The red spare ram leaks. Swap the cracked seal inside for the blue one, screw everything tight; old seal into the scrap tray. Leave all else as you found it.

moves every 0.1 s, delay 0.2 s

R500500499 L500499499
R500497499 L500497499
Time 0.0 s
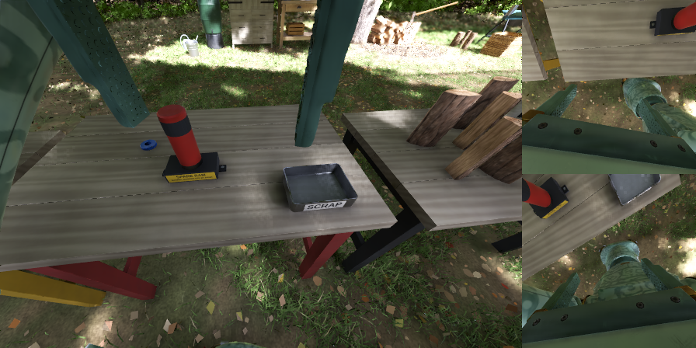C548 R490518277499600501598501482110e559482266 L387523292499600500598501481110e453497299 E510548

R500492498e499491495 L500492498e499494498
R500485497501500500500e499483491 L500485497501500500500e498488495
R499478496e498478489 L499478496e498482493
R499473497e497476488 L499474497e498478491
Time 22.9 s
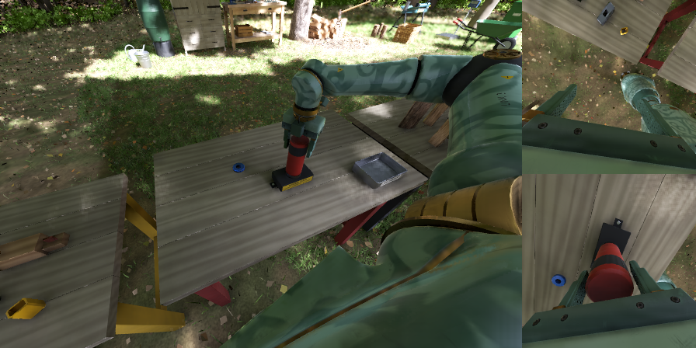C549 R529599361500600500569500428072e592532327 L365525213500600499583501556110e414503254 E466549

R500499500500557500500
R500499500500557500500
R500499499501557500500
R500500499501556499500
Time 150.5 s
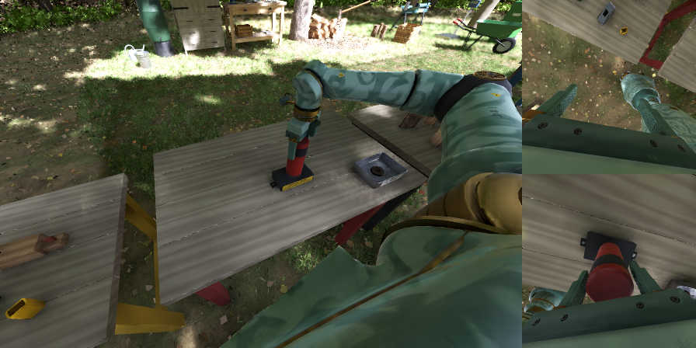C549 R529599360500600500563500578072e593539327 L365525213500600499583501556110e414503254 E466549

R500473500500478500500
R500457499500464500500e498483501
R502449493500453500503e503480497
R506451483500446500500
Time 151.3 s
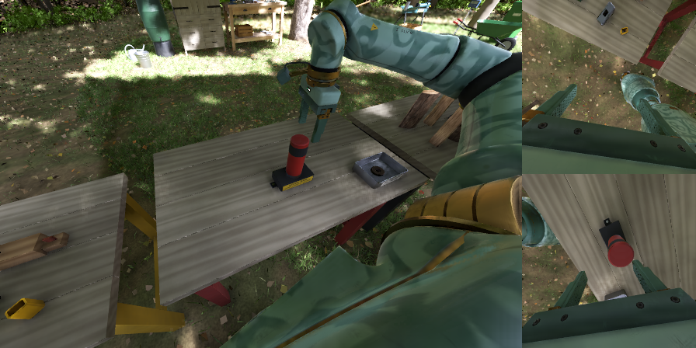C549 R533572348500600500459499591082e600532322 L365525213500600499583501556110e414503254 E466549

R518496453500457500500
R513498466499470500500
R508499480498483499500
R503500491499493499500
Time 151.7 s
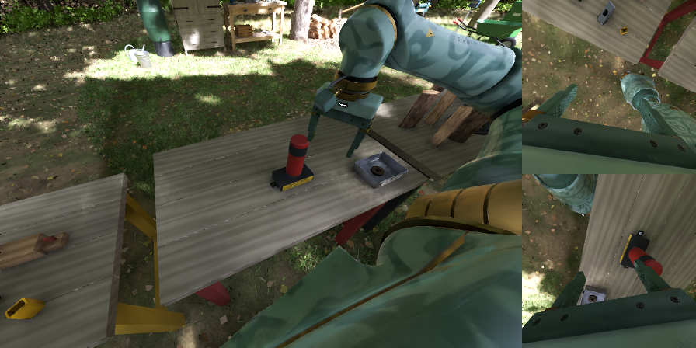C549 R540570331499600501416499554088e607535315 L365525213500600499583501556110e414502254 E466549

R501500498499499500503
hold
R500500500500500500500
R500500499
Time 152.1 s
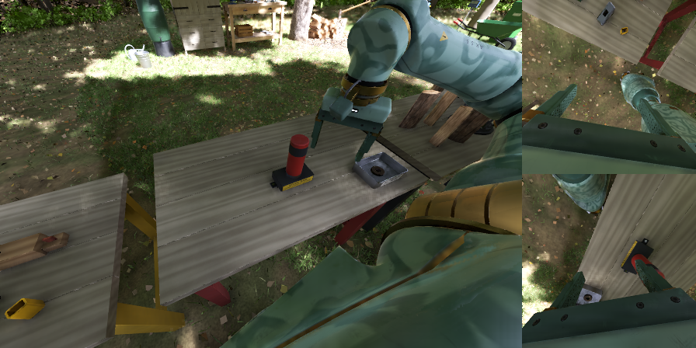C549 R541570327500600500411500546091e609536312 L365525213500600499583501556110e414502254 E466549

hold
hold
hold
hold
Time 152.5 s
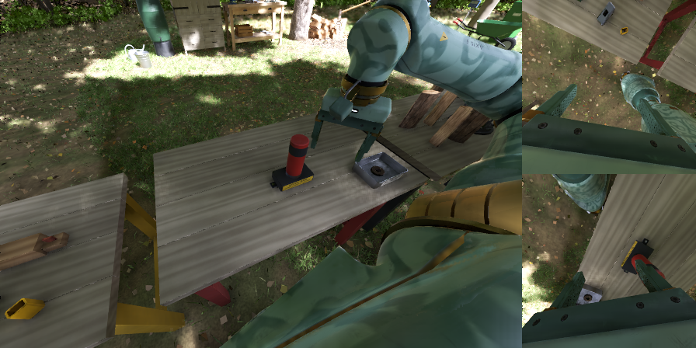C549 R541570327500600500411500545091e609536312 L365525213500600499583501556110e414502254 E466549

hold
hold
hold
hold
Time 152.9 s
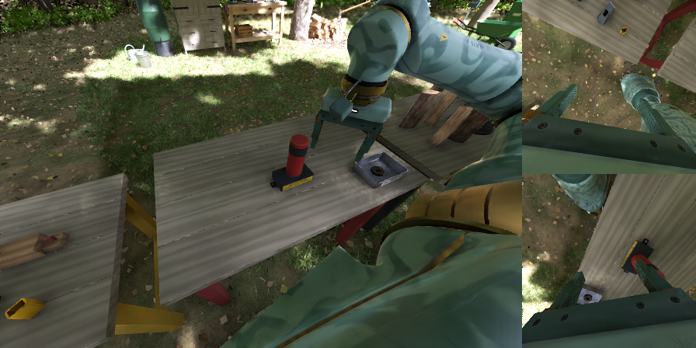C549 R541570327500600500411500545091e609536312 L365525213500600499583501556110e414502254 E466549

hold
hold
hold
hold
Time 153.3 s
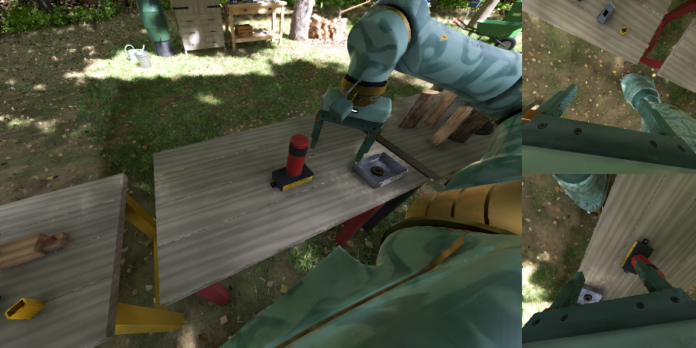C549 R541570327500600500411500545091e609536312 L365525213500600499583501556110e414502254 E466549

done
